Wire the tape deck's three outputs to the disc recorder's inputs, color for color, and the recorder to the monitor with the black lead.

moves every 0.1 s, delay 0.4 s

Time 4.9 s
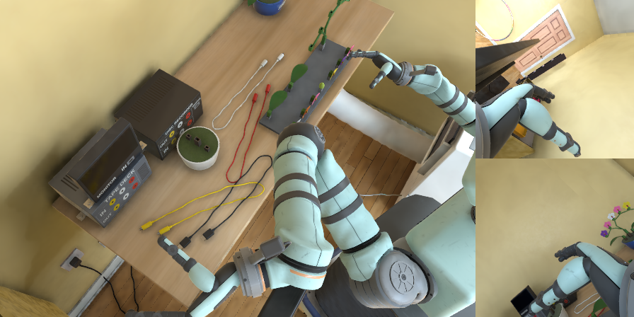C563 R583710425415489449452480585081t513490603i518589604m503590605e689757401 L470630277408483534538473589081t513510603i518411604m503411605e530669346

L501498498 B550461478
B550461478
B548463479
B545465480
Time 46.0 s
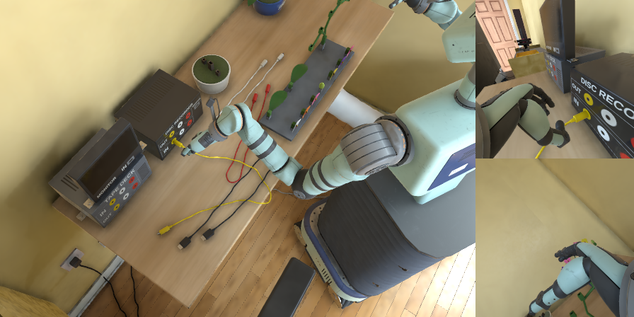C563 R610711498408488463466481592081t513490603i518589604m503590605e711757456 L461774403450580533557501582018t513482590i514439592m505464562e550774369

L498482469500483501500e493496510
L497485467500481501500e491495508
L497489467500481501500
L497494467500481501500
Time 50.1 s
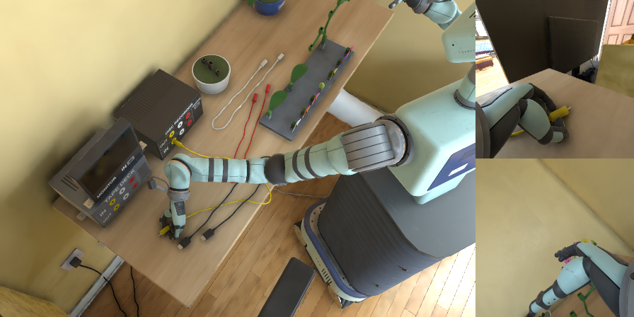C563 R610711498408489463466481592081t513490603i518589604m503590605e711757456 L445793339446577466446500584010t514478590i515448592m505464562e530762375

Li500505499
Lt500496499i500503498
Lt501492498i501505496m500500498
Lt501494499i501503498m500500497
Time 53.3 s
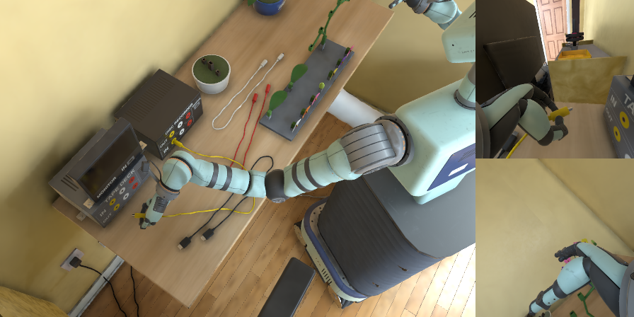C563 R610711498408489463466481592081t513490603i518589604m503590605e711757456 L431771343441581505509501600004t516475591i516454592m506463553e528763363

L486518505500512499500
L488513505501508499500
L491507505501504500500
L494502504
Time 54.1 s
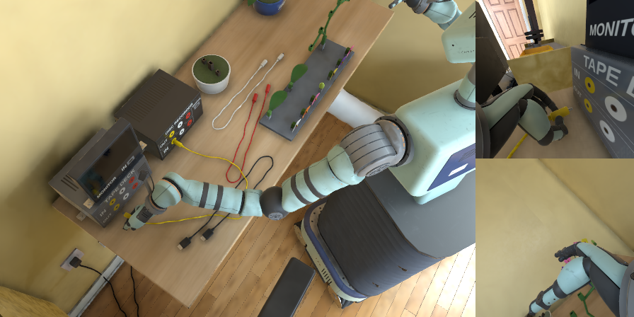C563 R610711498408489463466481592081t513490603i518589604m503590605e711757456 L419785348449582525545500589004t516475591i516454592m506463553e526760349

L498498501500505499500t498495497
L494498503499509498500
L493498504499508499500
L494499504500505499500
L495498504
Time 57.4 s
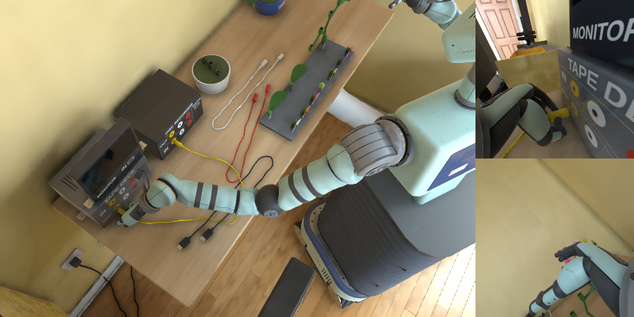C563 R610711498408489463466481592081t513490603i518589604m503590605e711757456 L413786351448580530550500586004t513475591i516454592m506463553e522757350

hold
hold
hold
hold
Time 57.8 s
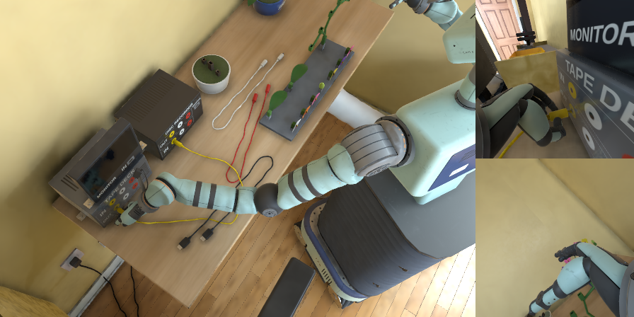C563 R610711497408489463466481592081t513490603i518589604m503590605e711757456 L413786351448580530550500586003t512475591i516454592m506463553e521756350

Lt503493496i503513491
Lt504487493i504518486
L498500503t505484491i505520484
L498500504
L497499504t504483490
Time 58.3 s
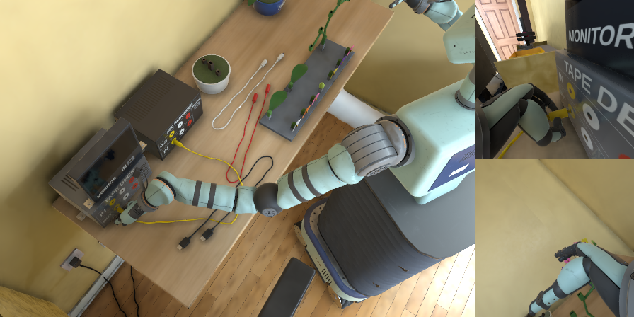C563 R610711498408488463466481592081t513490603i518589604m503590605e711757456 L412785352448580530550500586003t512475590i516454592m506463553e521756350

L497498505
L497497505
L495497506
L494498507
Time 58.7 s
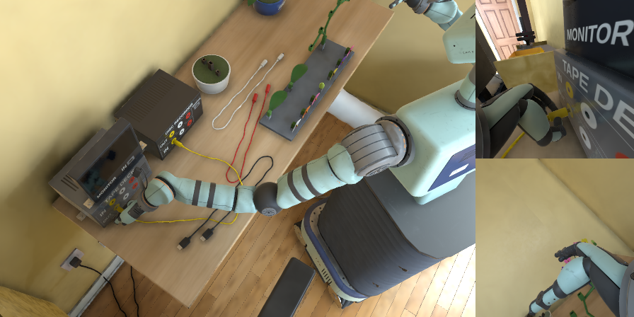C563 R610711498408489463466481592081t513490603i518589604m503590605e711757456 L412786352448580530550500586003t513474590i516455592m506463553e521756351

L494498507
L495498506
L494499506
L494499506
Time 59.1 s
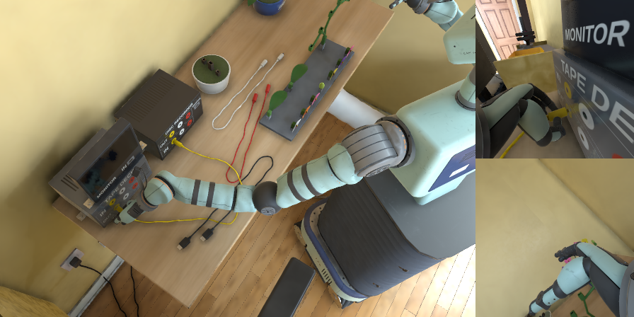C563 R610711497408489463466481592081t513490603i518589604m503590605e711757456 L412786353448580530550500587003t512474590i516454592m506463553e520755352

hold
hold
L495498507500496501500
L495497508500491501500
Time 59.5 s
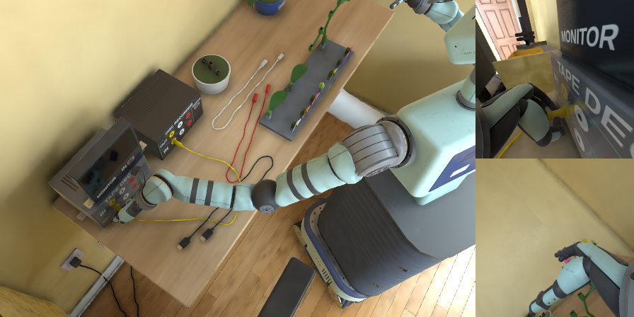C563 R611711497408488463466481592081t513490603i518589604m503590605e711757456 L411786353448580530550500587003t512474590i516454592m506463553e519754352

L495497509500491500500
L494497509500493500500
L493497509500496500500
L493497509
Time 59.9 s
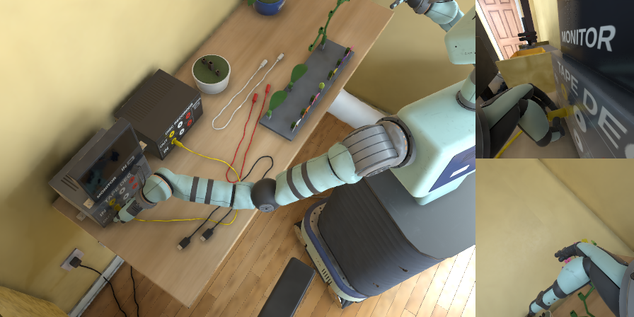C563 R611711497408488463466481592081t513490603i518589604m503590605e711757456 L411785354446580528546500589002t511473590i515454592m506463553e519754353

hold
L493498508
hold
hold
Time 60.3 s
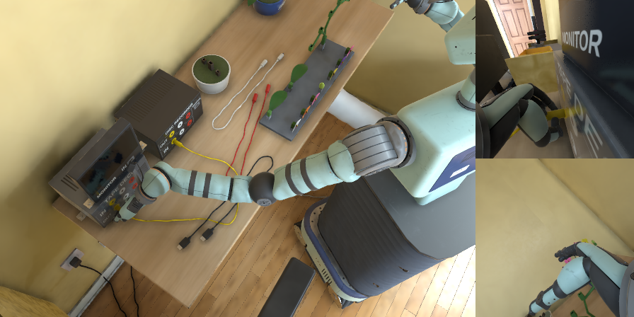C563 R611711497408488463466481592081t513490603i518589604m503590605e711757456 L410785354444580523538500593002t509472589i515453592m506463553e517753358

L497498504t506489494i504517489e498498498
L500498501t502496498i501507497e501501495
L500498500t500501500i500500501
L500498501i500499500
L501498501t500503500i500499500
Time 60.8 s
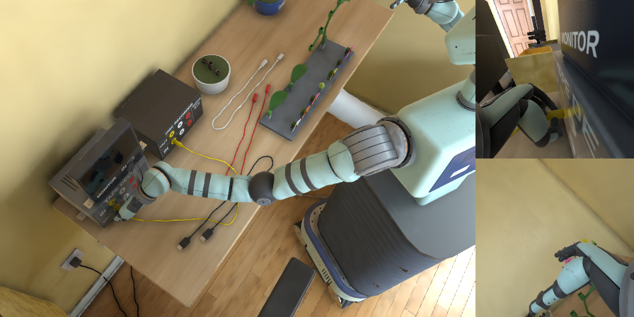C563 R611711497408488463466481592081t513490603i518589604m503590605e711757456 L410785354444580523538500593002t508472589i515453592m506463553e517753358

Lt500503500i500499499
L502496499t500506501i499494499m500500501
L504492497t502510501i498487498m500501505
L508486494t504507501i499488498m500502506
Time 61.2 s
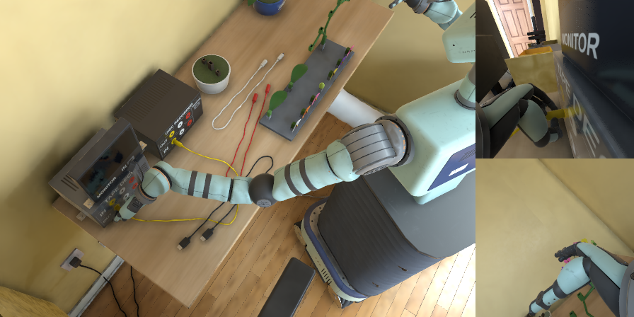C563 R610711498408489464466481592081t513490603i518589604m503590605e711757456 L410785354444580523538500593004t508473589i515450593m506463553e518753356

L513482492t504503500i499494499m500501506
L518480488t504500500m500500505
L521480486
L519484488i500501500
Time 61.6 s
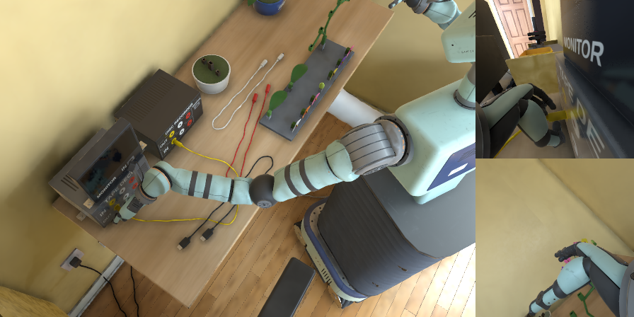C563 R610711498408489463466481592081t513490603i518589604m503590605e711757456 L411783353444580523538500593016t509481590i514442592m506463556e519754356

L514489491
L507493495m500500501
hold
hold
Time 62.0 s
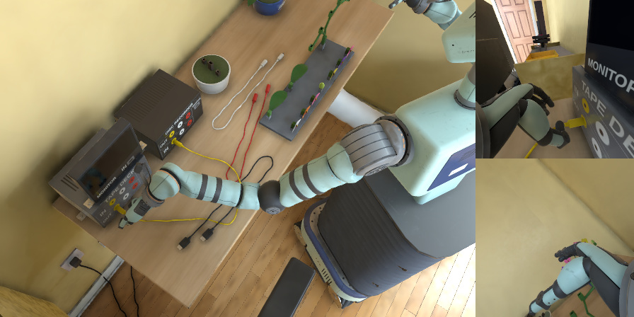C563 R610711498408489463466481592081t513490603i518589604m503590605e711757456 L419775348444580523538500593019t513482590i514439591m506464561e524759353

L504497505500502501500
L508495512501504502500
L513493521501507504500e513510499
L517492530501511505500
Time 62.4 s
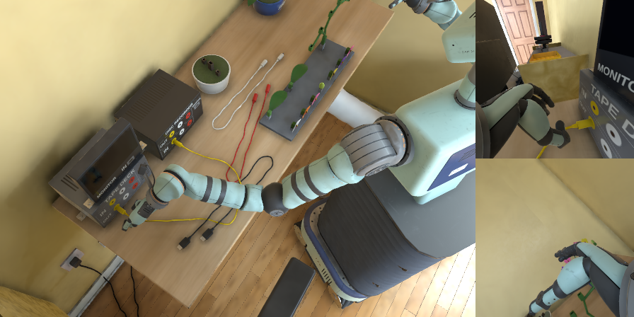C563 R610711498408489463466481592081t513490603i518589604m503590605e711757456 L421774346444580523538500593018t514482590i514439591m506464562e526761352

L521490537501514507500
L524488542501516508500
L525488545501516508500
L525489545501517507500e520510496
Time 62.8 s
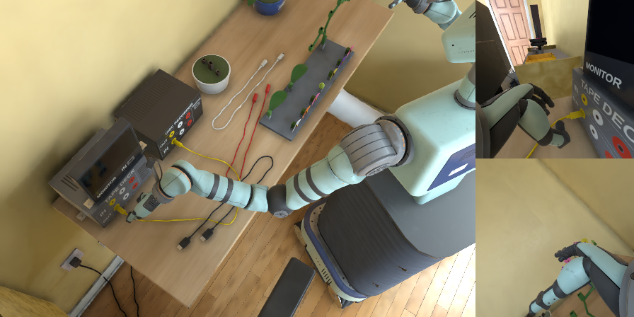C563 R610711498408489463466481592081t513490603i518589604m503590605e711757456 L425772354443577528546501589018t514482590i514439591m506464562e530764352

L527490544501517507500e519508493
L529492543501517507500e520508493
L531495541500517507500e520507492
L533498540499517507500e520507491
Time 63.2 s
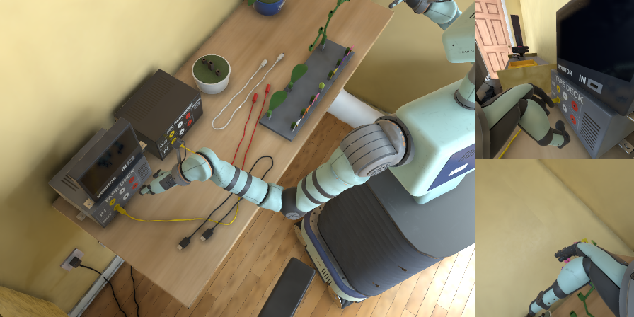C563 R610711498408489463466481592081t513490603i518589604m503590605e711757456 L436767373443571542564507576018t514482590i514439591m506464562e540770353

L535499539499517507500e520506490
L536500539499517507500e519504490
L536501539499517507500e517502491
L536501538499517506500e514501491
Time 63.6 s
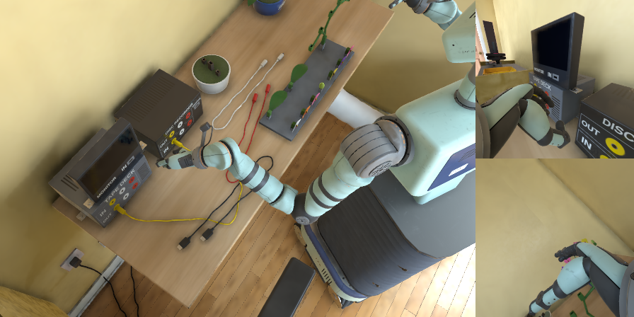C563 R610711498408489463466481592081t513490603i518589604m503590605e711757456 L449765392448565555580515558018t514482590i514439591m506464562e548773350

L537500536498517505500e509500490
L538500535498518504500
L540500534498519503500
L541499532497519501500
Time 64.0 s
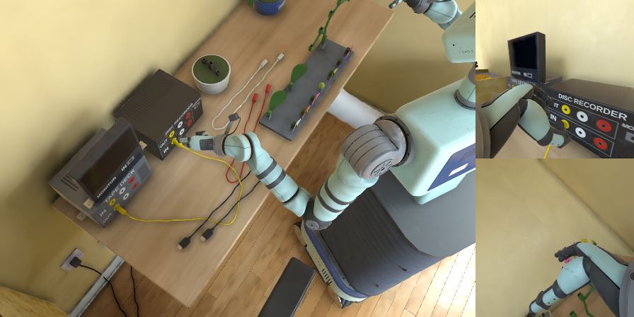C563 R610711498408489463466481592081t513490603i518589604m503590605e711757456 L465765409456561566590525536018t514482590i514439591m506464562e557775346

L541498531497519500500e492496490
L542499531497520500500
L541499531497520499500
L539500532497519498500
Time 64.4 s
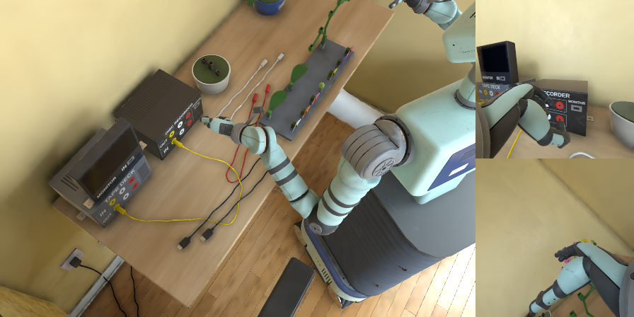C563 R610711498408488463466481592081t513490603i518589604m503590605e711757456 L483766425471562573595531511018t514482590i514439591m506464562e561775343

L533503536496519498500
L525505539495519497500
L516509542494519496500
L510512546493518495500
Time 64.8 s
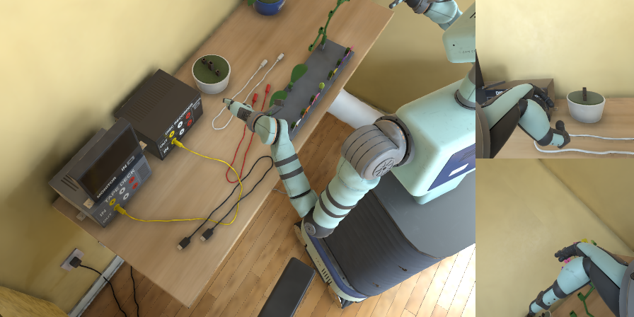C563 R610711498408488463466481592081t513490603i518589604m503590605e711757456 L501766439493565575594530483018t514482590i514439591m506464562e557774340

L506513548493518495500
L504514549493518494500
L503514549492517494500
L503513548492516495500
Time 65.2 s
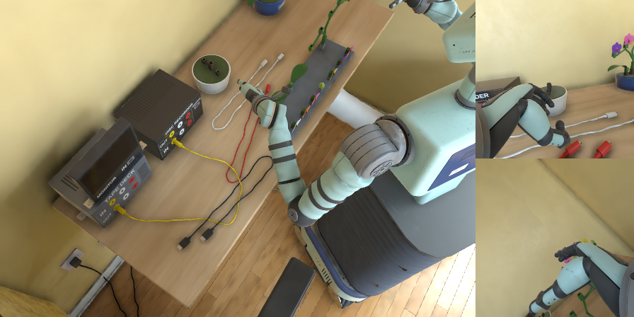C563 R610711498408488463466481592081t513490603i518589604m503590605e711757456 L512770457516571568586523455018t514482590i514439591m506464562e546772348

L503511543494515495500
L502509536495512496500
L501506526496509497500
L501503516497506499500
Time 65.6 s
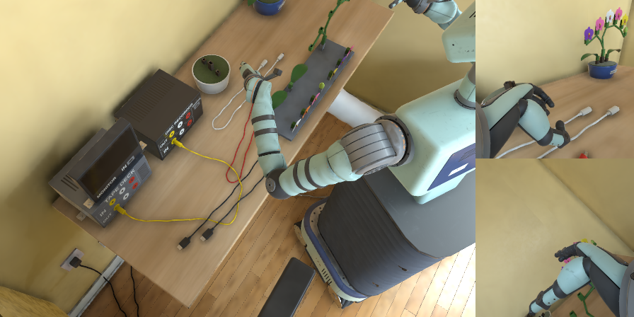C563 R610711498408489463466481592081t513490603i518589604m503590605e711757456 L516777478539576553573510432018t514482590i514439591m506464562e531765366

L500500507499502500500
L500498501500500500500
hold
hold
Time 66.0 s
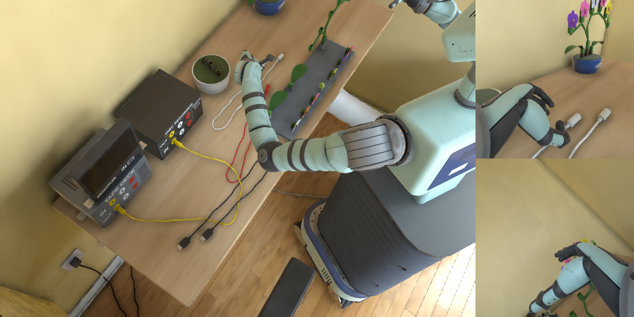C563 R610711498408488463466481592081t513490603i518589604m503590605e711757456 L517781492551576539560501420018t514482590i514439591m506464562e525756383

hold
L500499499
hold
L499499498
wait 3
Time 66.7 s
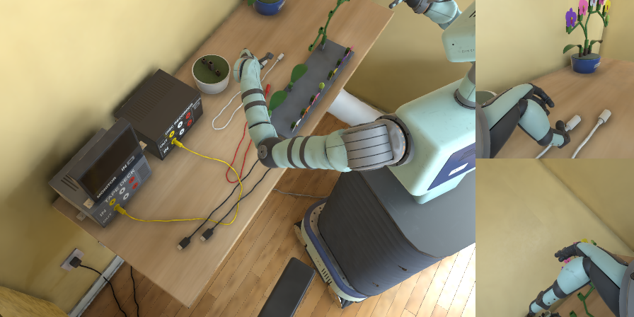C563 R610711498408489463466481592081t513490603i518589604m503590605e711757456 L517781494552577538559500420018t514482590i514439591m506464562e525755386

L505504502
L510509505
L513514508
L515517509
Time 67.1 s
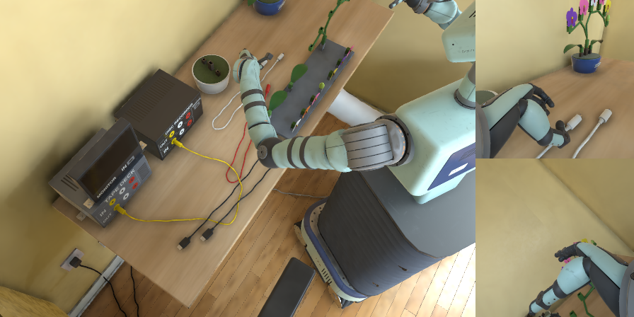C563 R610711498408489463466481592081t513490603i518589604m503590605e711757456 L517782493551577538559500420018t514482590i514439591m506464562e525755385

L511515506
L507512503
L504508501
L502504500
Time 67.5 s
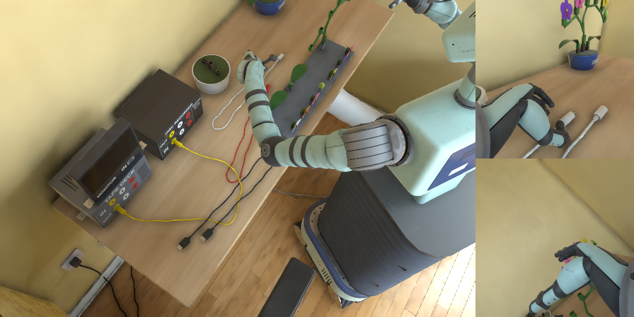C563 R610711498408489463466481592081t513490603i518589604m503590605e711757456 L521787496552577538559500420018t514482590i514439591m506464562e528757388

L501501500
hold
Lt500499501
L500500499500500500500
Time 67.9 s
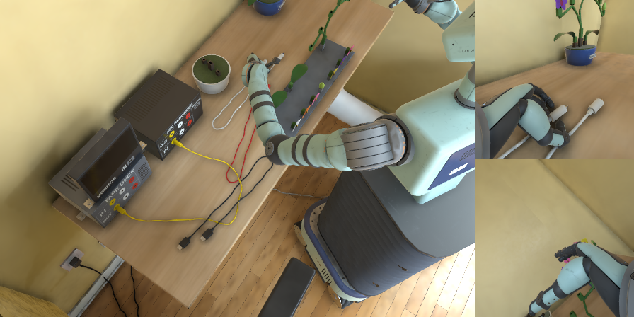C563 R610711498408488463466481592081t513490603i518589604m503590605e711757456 L524792498552577538559500420018t514482590i514439591m506464562e531758390

hold
L501500500500500500500
hold
Li500500501
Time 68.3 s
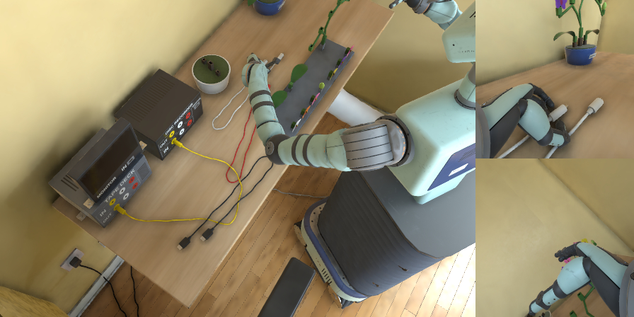C563 R610711498408489463466481592081t513490603i518589604m503590605e711757456 L524792498552577538559500419018t514482590i514439591m506464562e531758390

hold
Lt500495500i500504501
Li500505500
hold
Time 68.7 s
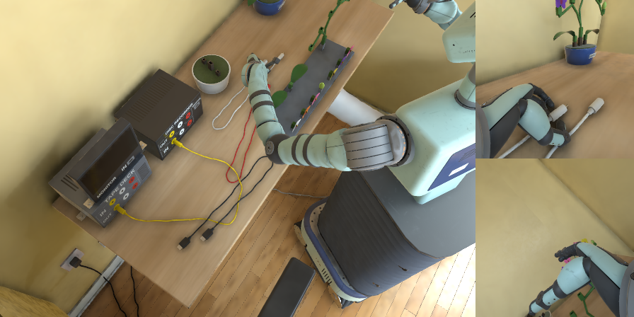C563 R610711498408488463466481592081t513490603i518589604m503590605e711757456 L524793498552577538559500419018t514482591i514439591m506464562e531758390

L500500499i501505500
L500500499i501505500
Lt500497499i501505500
Lt499496499i500505500
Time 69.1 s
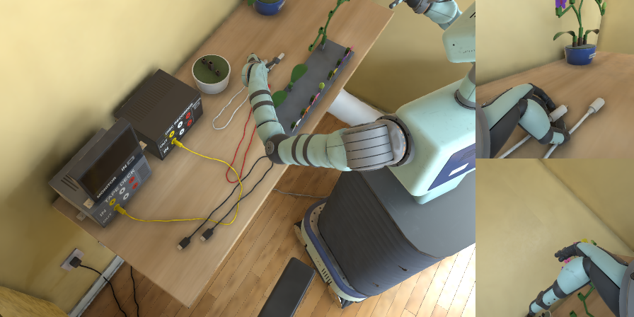C563 R610711498408488463466481592081t513490603i518589604m503590605e711757456 L524793498552577538559500419014t515480591i514443591m506464562e531758390

Lt499495500i500505500
Li500505500
Lt499496500i500505500
Lt499497499i500502499
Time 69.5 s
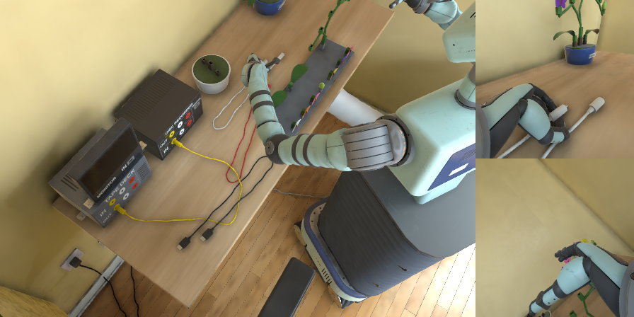C563 R610711498408488463466481592081t513490603i518589604m503590605e711757456 L524793498552577538559500419010t515478591i515448591m506464562e531758390

Lt500493497i501506497m500500498
Lt500489495i502509494m500500497
hold
L500498499i502509495m500500497
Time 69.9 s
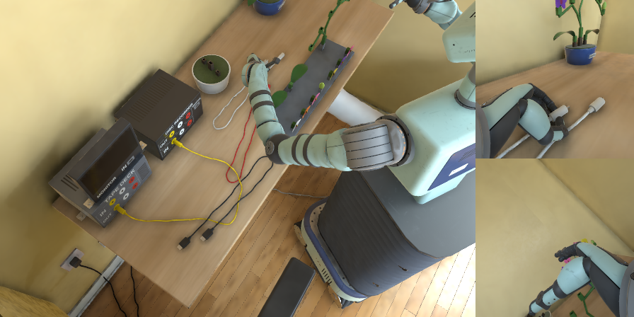C563 R610711498408488463466481592081t513490603i518589604m503590605e711757456 L524793498552577538559500419005t515476591i515452592m506464562e531758390

L500495499m500500497
L500487499
L500479499t501493498i500507497m500500497
L501477499
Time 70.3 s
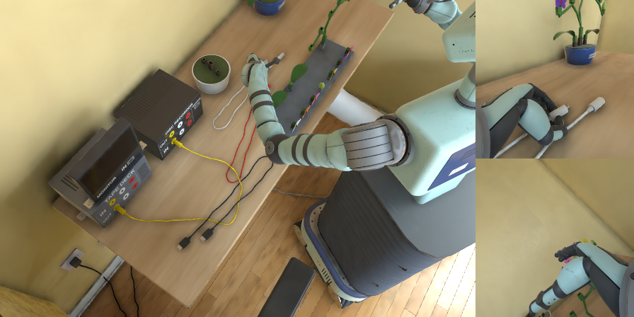C563 R610711498408488463466481592081t513490603i518589604m503590605e711757456 L524793498552577538559500419004t515474590i516453591m506464560e531758390

L501479499t501496499i500505498m500500497
L500485499
Lm500499498
hold
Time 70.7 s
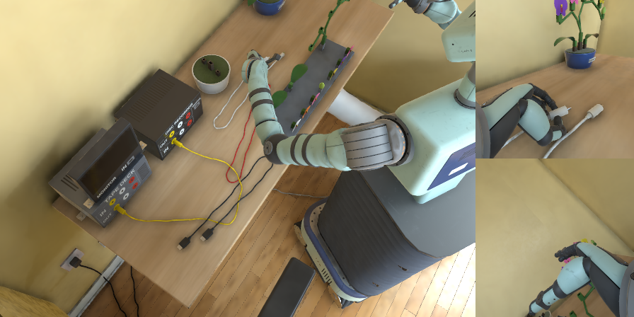C563 R610711498408488463466481592081t513490603i518589604m503590605e711757456 L524787498552577538559500419003t514474590i516452592m506464556e530757390

hold
hold
hold
hold
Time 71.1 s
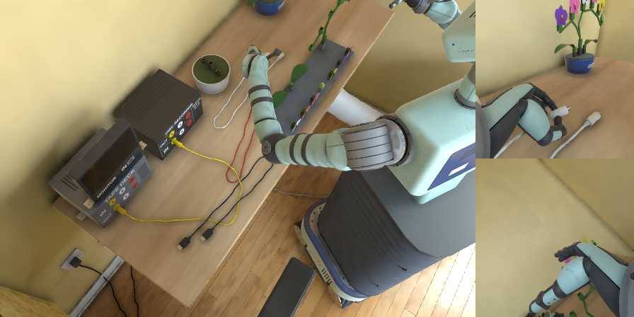C563 R610711498408488463466481592081t513490603i518589604m503590605e711757456 L524782498552577538559500419004t514474590i516452592m506463553e528756390

L501498499
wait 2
L499494494500498500500
L496490488500495500500
L493484480500491500500
L490478472500488500500
L487473465500485501500i501506497
L486470461500482500500t501494497i501507496
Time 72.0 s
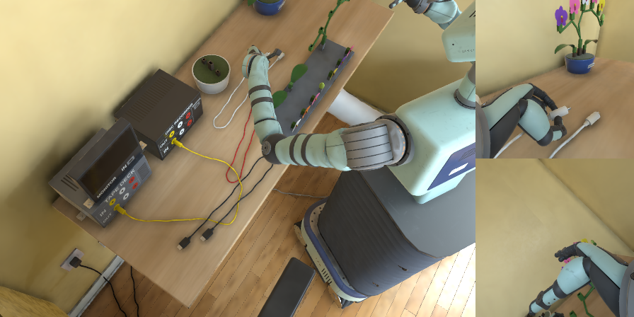C563 R610711498408488463466481592081t513490603i518589604m503590605e711757456 L524782497551577539560500420004t514474590i516452592m506463553e528756388

L485470460500481500500t501493497
L484472461499482500500t501492497i501508495
L484477462499482500500i502509495
L484482464499481500500t502491496i502510494
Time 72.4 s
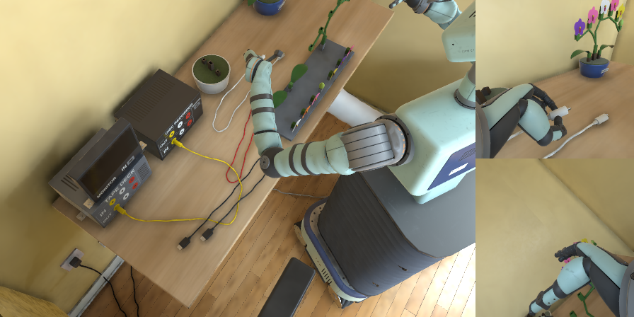C563 R610711498408488463466481592081t513490603i518589604m503590605e711757456 L519773486543577547573500432004t514474590i516452592m506463553e527759378

L483487465499481501500
L483490466499481501500
L483492467500481500500
L482494468500481500500
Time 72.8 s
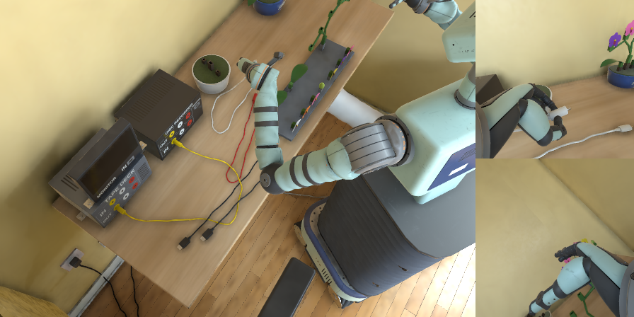C563 R610711498408488463466481592081t513490603i518589604m503590605e711757456 L512762469528577557590500455004t514474590i516453592m506463553e527762367

L482497468499481500500
L482500469499481500500
L482504470499481500500
L482506471499481500500e509506495
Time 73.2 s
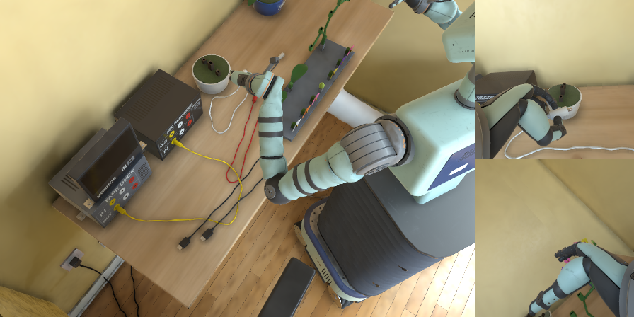C563 R610711498408488463466481592081t513490603i518589604m503590605e711757456 L503757455511577563599500483003t514473590i518453592m506463553e530764361

L481508472499481500500e508505495
L481510472499481500500e510505497
L481513473499481500500e510505497
L481517474499481500500e509504497
